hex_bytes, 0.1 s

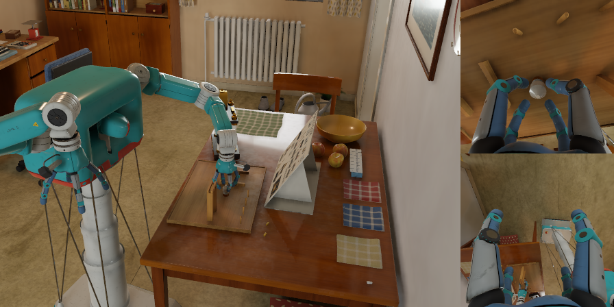R -361 639 959, -1 100 0, -45 -1 89, 126, tips 0 -73 123, 72 0 123, 0 72 123, -72 0 123. L -1 1039 1628, -1 100 0, 34 1 -94, 41, tips 0 27 123, 27 0 123, 0 -27 123, -27 0 123. Base. Camera 1847, 1 48 88, 100 -2 0

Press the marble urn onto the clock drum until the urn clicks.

8008008008008008000008008008008008008008008008008008008007FE7FD848800800800ADB800800800800800800800800800800800800800800800
